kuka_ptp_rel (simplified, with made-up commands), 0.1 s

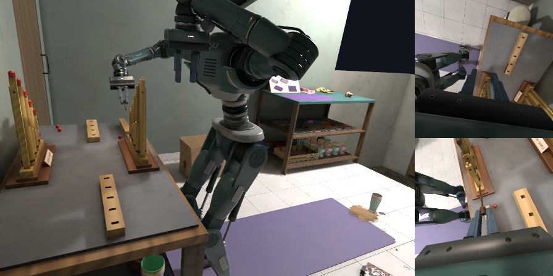R joints 96 76 -109 106 -54 61 -68, 406 -262 175, 0 63 -78, 99 -8 -7, 12. L joints 111 75 -77 123 -66 114 -35, 316 315 365, 0 0 -100, 100 2 0, 31. Torso joints 430. Base. Camera 563 1011 456, -40 -85 -33, -91 40 8

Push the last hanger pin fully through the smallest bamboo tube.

R: PTP_REL {A1 -2.66, A2 -0.37, A3 0.48, A4 -1.13, A5 4.29, A6 -1.22, A7 -5.59}
R: GRIP(0.2)
L: PTP_REL {A1 -0.03, A2 -0.01, A3 -0.02, A4 -0.05, A5 -0.04, A6 -0.01, A7 -0.05}
